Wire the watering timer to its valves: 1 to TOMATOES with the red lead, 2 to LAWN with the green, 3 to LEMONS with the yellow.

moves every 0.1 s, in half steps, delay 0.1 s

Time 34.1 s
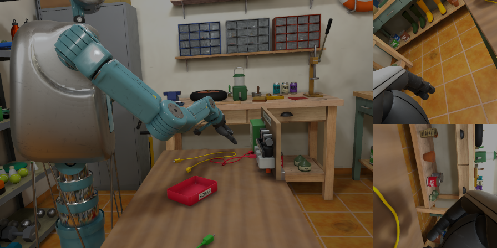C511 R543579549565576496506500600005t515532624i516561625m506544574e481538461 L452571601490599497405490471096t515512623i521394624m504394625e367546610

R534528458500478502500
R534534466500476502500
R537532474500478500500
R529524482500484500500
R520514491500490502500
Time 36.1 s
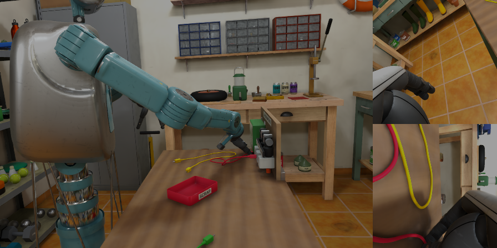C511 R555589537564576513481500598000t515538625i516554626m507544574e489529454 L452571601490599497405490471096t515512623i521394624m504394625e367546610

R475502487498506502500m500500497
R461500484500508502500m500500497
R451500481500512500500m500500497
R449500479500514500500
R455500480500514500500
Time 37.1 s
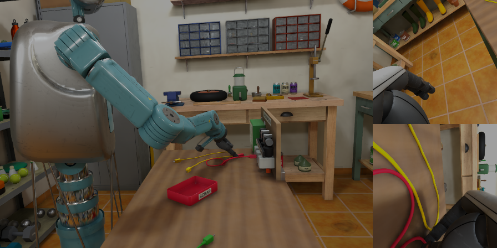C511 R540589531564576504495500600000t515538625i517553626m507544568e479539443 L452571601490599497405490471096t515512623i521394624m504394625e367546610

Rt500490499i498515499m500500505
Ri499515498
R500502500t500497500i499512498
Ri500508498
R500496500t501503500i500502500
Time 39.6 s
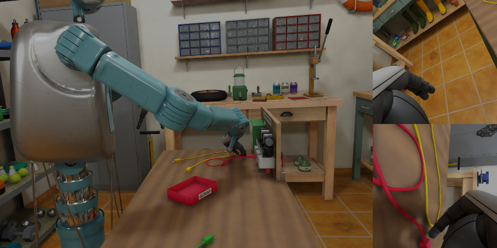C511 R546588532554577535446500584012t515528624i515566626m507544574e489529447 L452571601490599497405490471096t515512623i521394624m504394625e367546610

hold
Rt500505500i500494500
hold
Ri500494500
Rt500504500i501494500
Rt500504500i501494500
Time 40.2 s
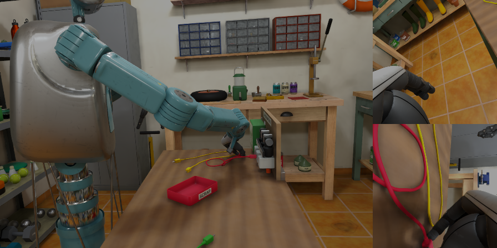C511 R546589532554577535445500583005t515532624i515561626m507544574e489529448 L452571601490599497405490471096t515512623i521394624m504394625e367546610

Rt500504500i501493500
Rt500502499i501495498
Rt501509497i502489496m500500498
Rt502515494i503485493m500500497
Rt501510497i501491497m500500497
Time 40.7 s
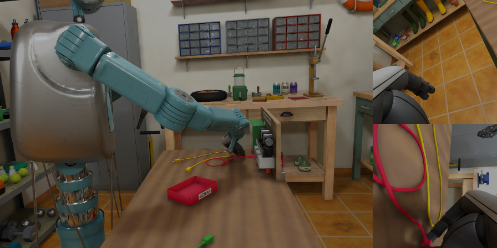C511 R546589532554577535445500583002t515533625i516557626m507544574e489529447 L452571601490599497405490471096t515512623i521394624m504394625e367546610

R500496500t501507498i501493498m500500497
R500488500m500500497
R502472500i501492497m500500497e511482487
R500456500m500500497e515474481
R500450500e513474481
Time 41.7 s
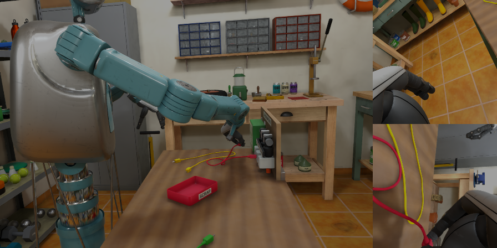C511 R546578532554577535445500583001t515534624i516557625m507544565e492523443 L452571601490599497405490471096t515512623i521394624m504394625e367546610

R498498506500506500500m500501499
R495496514500514500500
R487494527500522500500
R478496537500528500500
R468498548500532500500
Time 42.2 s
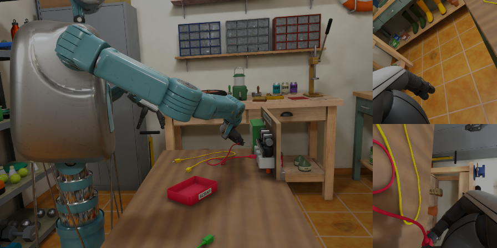C511 R545577534557577530453500588002t515534624i516557626m507545563e492522443 L452571601490599497405490471096t515512623i521394624m504394625e367546610

R465498554502534500500
R469500554502536500500
R477500551500536500500
R488502545500538500500t501508498i501492497
R498504538500538498500
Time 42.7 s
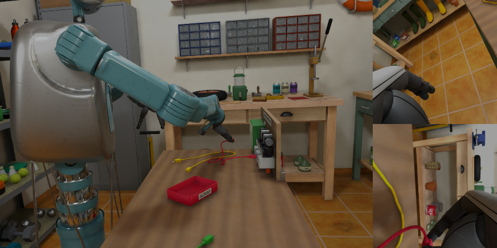C511 R538577546562577514478500597002t515534624i516557626m507545563e490528451 L452571601490599497405490471096t515512623i521394624m504394625e367546610

R509506526500532498500t501507498
R519506515500526498500t501509497i501491497
R518506505500518500500t501507498i501493498m500500499
R512504501500510500500
R506502500
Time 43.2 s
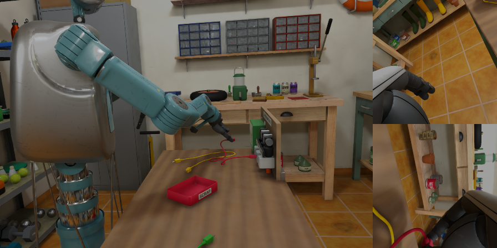C511 R540578553564577496505500600002t515534624i516557625m507545563e485534463 L452571601490599497405490471096t515512623i521394624m504394625e367546610

R502500500
hold
hold
R514500499500504498500
R530500496500506496500
R540500496502508494500
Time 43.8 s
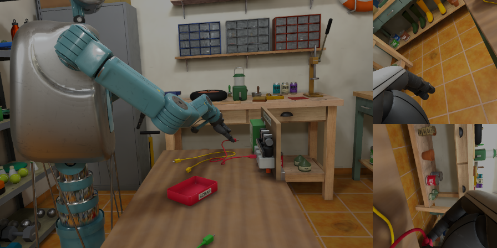C511 R542578552564576494509500600002t515534624i516557626m507545562e485534464 L452571601490599497405490471096t515512623i521394624m504394625e367546610

R542500494502510494500
R532500496500508496500
R522500499500506496500
hold
hold
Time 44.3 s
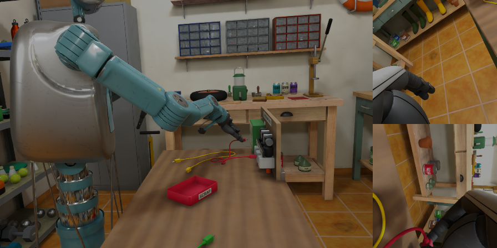C511 R550578551567574490516499599002t515534624i516557626m507545562e485533468 L452571601490599497405490471096t515512623i521394624m504394625e367546610

hold
R502498500498500502500
R504498500498502502500
R506498502
R504502500
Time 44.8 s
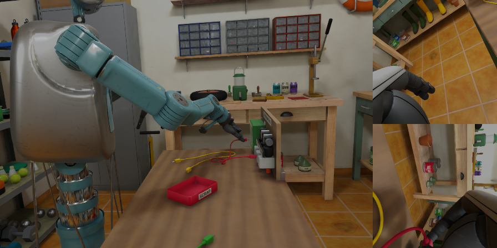C511 R551578551566574488517500598002t515534624i516557626m507545562e485533468 L452571601490599497405490471096t515512623i521394624m504394625e367546610

R506500500
R506500500
R506500500
R506500500
hold
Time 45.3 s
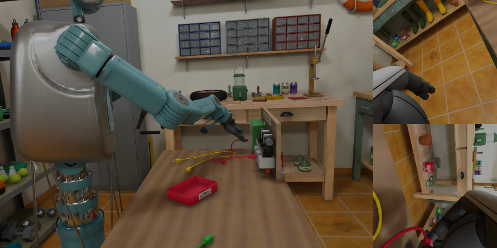C511 R553578551566574488517500598002t516534624i516557626m507545562e485532469 L452571601490599497405490471096t515512623i521394624m504394625e367546610

hold
Rt501508498
Rt501510497i502491497
Rt501512496i502489496
R504500498498498500500t501518494i503483493m500500501
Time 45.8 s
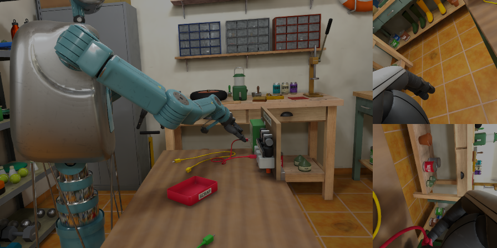C511 R553578551566574488517500598002t516534624i516557626m507545562e486532469 L452571601490599497405490471096t515512623i521394624m504394625e367546610

R504500496496494500500t501514496i502486495
R504500496496492500500t501512496i502488496
R506502496496494500500t501514495i502486494
R508502496496496500500t501517494i502483493m500500499
R510502495496496500500t501519493i503480492
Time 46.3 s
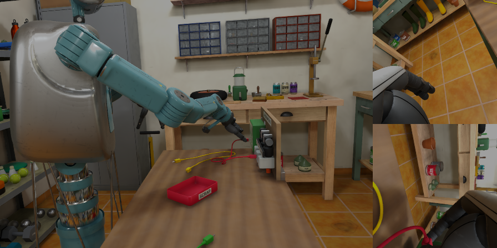C511 R554578550567574489513503599001t516535624i516557625m507545563e487531469 L452571601490599497405490471096t515512623i521394624m504394625e367546610

R510500493496494500500t502522491i504478490
R512500493496494500500t502524490i505476489
R510502493496496500500
R510502495
hold
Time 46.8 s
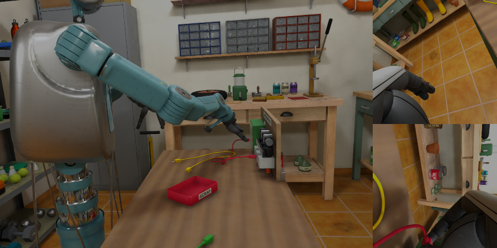C511 R554578550567574490508506600000t517535624i516556625m507545562e488529468 L452571601490599497405490471096t515512623i521394624m504394625e367546610

hold
R506502496t501518493i503482492
R502502498t500506498i501494498
R502502498t500499500i500501500
R498502500t500499500i500501500
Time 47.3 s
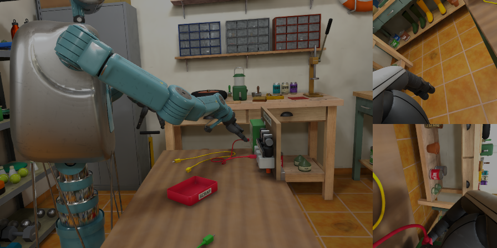C511 R554578550567574490508506599001t517535624i516557625m507545562e488529469 L452571601490599497405490471096t515512623i521394624m504394625e367546610

R494502500502500502500t500498500i500501500
R488504501504500504500t500498500i500501500
R486506501504500504500t500497500i499503500
R484506501504498504500
R486504501506498504500t500499500i500503500m500500502
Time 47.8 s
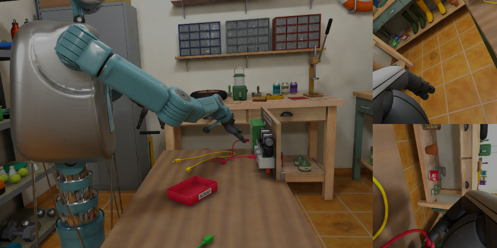C511 R552579550565575491509504600005t516532624i516560626m507545562e488530468 L452571601490599497405490471096t515512623i521394624m504394625e367546610

R486502499506500502500t499500500m500500504
R490502501504500502500m499499508
Rm499499505
hold
Rt499502501i500496500m500500505
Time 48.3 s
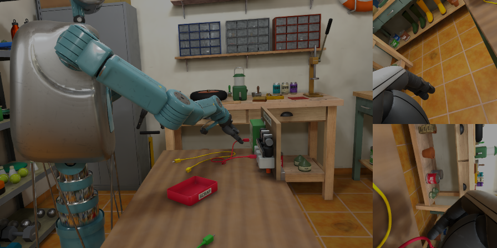C511 R549580551564577495508500600008t516531624i516563626m506544569e487532465 L452571601490599497405490471096t515512623i521394624m504394625e367546610

Rt499504501i500494500
Ri500494500
Rt500506500i501493500m500500502
Rt500507500i501494500
Rt500507499i501494499
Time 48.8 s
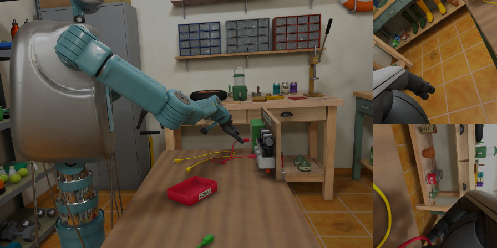C511 R550580551564577495508500600000t515536625i516556626m506544574e487532465 L452571601490599497405490471096t515512623i521394624m504394625e367546610

Rt500507500i500495499
R502500500t501506498i501494498
Rt501512496i502488496m500500497
R506498500t501517493i503482493
R510496499t501518493i503482493m500500497
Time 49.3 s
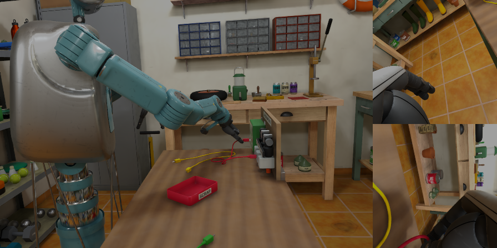C511 R550580551564577495508500600000t515540625i517552626m506544573e487531465 L452571601490599497405490471096t515512623i521394624m504394625e367546610

R512494497t501519493i502482493m500500497
R514498495t501520492i501480491m500500497
R518500493t501523490i502477489m500500497
R524500491t502526488i503475487m500500497
R527498489t502528487i504474486m500500497
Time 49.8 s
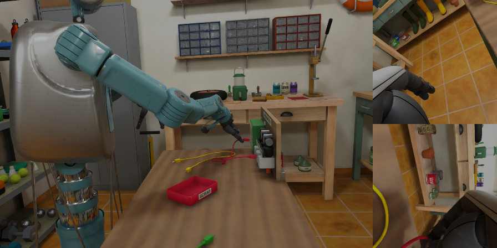C511 R550579551563577495507500600000t516541625i518550625m506544569e487531466 L452571601490599497405490471096t515512623i521394624m504394625e367546610

R531498486m500500497
R535498486m500500497
R537496486i504475487
R533492486t499523489m500501498
hold
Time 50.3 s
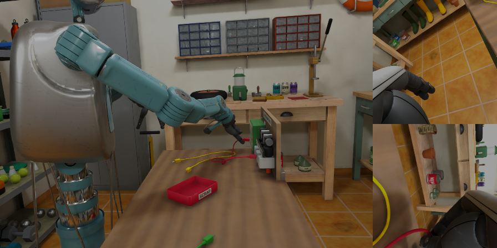C511 R552580550563578495507500600000t522546623i517551625m506544564e488530466 L452571602490599497405490470096t515512623i521394624m504394625e367546610

Rm500501499
hold
hold
R529488488
R531486488
R533484488
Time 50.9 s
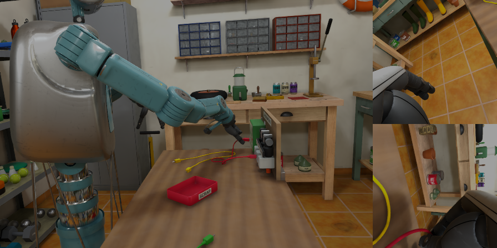C511 R552580550563578496507500600000t523546623i517551626m506545563e488530466 L452571602490599497405490471096t515512623i521394624m504394625e367546610

R533484488t496522489
R533482488
R533482488
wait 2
R535482488
R537480488
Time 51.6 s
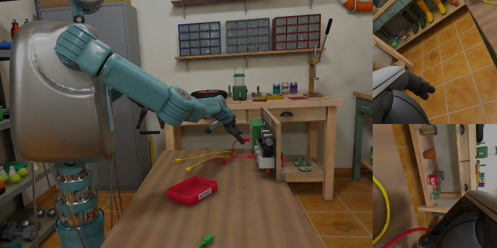C511 R552580550562578495506501600000t523546623i517551626m506545563e488529467 L452571602490599497405490471096t515512623i521394624m504394625e367546610

R537478488
R539476486
hold
hold
R524482491t496521490
R512490495t495513494i503481491m500499502
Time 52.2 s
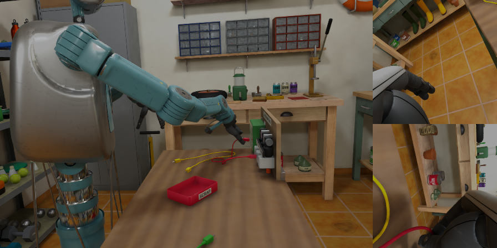C511 R553580550562578495506501600000t524546623i517551626m506545563e488529467 L452571602490599497405490471096t515512623i521394624m504394625e367546610

R504494500t493498499i500498498m500500506
R496498500t491487501i498510500m500499510
R494492502502504494500t492486502i498512500m500499509
R494488504502506494500i498512500m500500505
R496490504502504496500i499509499m500500502
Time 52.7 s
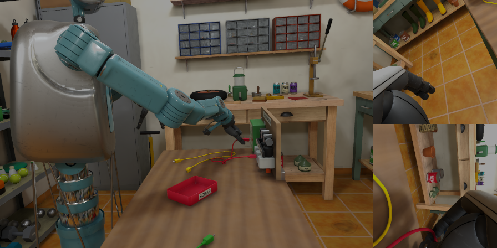C511 R552580550565576494508500600000t517536624i516558625m506544572e487531466 L452571601490599497405490471096t515512623i521394624m504394625e367546610

Rt500498500i500503500
Ri500499500
hold
hold
R500498500t500506500i500496500
R500496500
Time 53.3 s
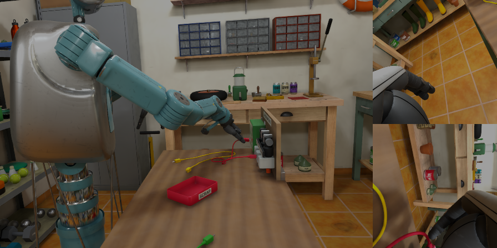C511 R551579551566575494510499599007t515531625i515564625m506544574e486532467 L452571601490599497405490471096t515512623i521394624m504394625e367546610

Ri501496501
Rt500500499i501496500
R504498500498498500500t499502499i500499500
R508498498t500509497i501493497m500500499
R512498495496496500500t500514496i501490496m500500497
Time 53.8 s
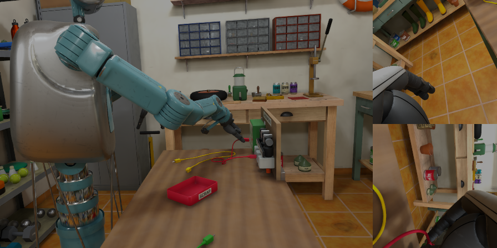C511 R551579551566575494510500600001t516535625i516559626m506544574e486531466 L452571601490599497405490471096t515512623i521394624m504394625e367546610

R514498495496494498500t501516495i502487495
R518498493496494498500t501520493i503482493m500500497
R522500491496494500500t501523491i504478491m500500497
R518500493494494500500t501526489i505476489m500500497
R514500493496494500500t501527488i505474488m500500497
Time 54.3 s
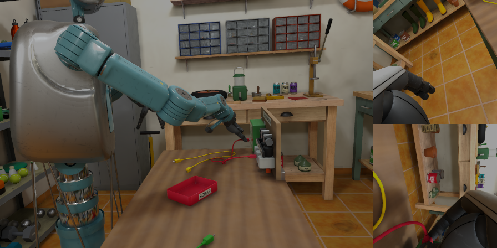C511 R554578550566575495505503600000t517538624i516559625m506544570e489529467 L452571601490599497405490471096t515512623i521394624m504394625e367546610

Rt501528487i506472487m500500497
Rt500527487i505473487m500500497
R508502496498500500500t500525488i505475488m500500497
Rt500524489i505475489m500500497
R506502496
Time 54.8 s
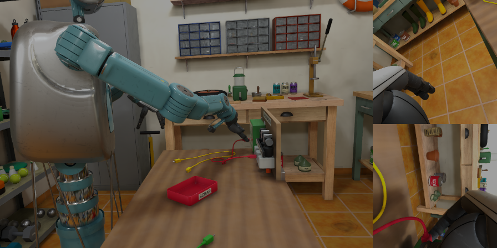C511 R555578549566575495501505600000t518539624i516559625m507544566e490527467 L452571601490599497405490471096t515512623i521394624m504394625e367546610

Rt499512496i502487496m500500499
R504500498t500501500i501500500m500500502
R502500498t500499500i500501500m500500502
R500500500t500499500i500501500
R496502500500502500500t500498500i500501500
R488502503502506502500t500498500i500502500
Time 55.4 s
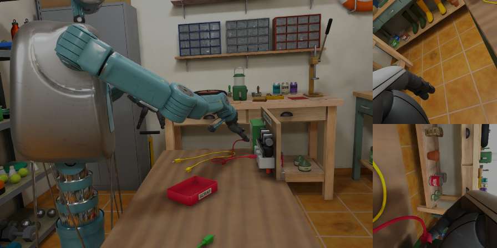C511 R556578549566575495502505600001t518537624i516562626m507544566e490527467 L452571601490599497405490471096t515512623i521394624m504394625e367546610

R484502505504508502500i500502499
R484500507506508502500i500501499
R486500505506506502500i500499500
R488502505504506502500i500498500
R492502502502504502500t500500499
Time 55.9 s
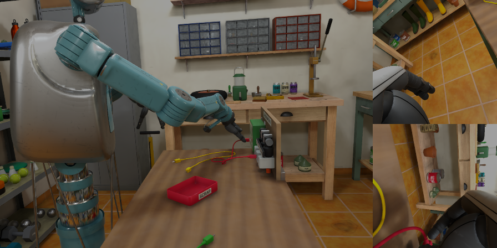C511 R552578550565576494507502600004t518534624i516563625m507544566e488530466 L452571601490599497405490471096t515512623i521394624m504394625e367546610

hold
Rt499498500m500500502
Rt497500501m499499508
Rt498502501i500497501
Rt499504500
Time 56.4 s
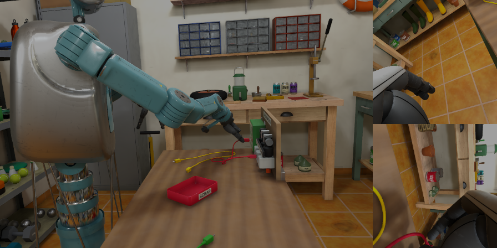C511 R551578551564577494509501600004t517533624i516562625m507544568e487531467 L452571601490599497405490471096t515512623i521394624m504394625e367546610

Rt500505500i500496500
Rt499500500i500493500
hold
Ri500495500
Rt500510497i501493497
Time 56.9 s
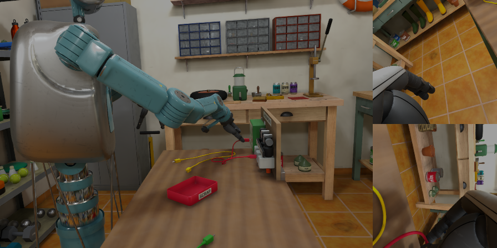C511 R551578551564577494509501600000t516536625i516557626m506543574e487531467 L452571601490599497405490471096t515512623i521394624m504394625e367546610

R502500500t501511497i501495497m501500498
R506500498i501493497m501500497
R508498498498498500500t500510497i501492497
R508498498t500510497i502490497m500500497
R508500498t500511497i502489496m500500497
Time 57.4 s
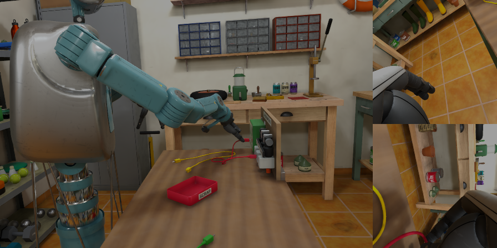C511 R551578551564577494508501600000t516538624i516554626m507543571e487530467 L452571601490599497405490471096t515512623i521394624m504394625e367546610

Rt500512496i502488496m500500497
Rt500513496i502487495
Rt500514495i502486495m500501498
R510500495498498500500t500515495i502486494
R516502493496494500500t500516494i502485493
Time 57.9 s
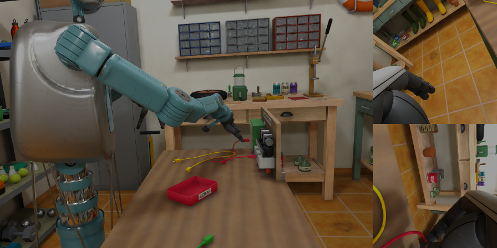C511 R551578551564577494508502600000t517539624i516554626m507544567e488530467 L452571601490599497405490471096t515512623i521394624m504394625e367546610

R522502493496494500500t500517494i503484493
R524502491494494498500t500518493i503483493e514478501
R523502489494494498500t500518493i503481492
R527502489494494498500t500519492
R529502486t499520492i503479491
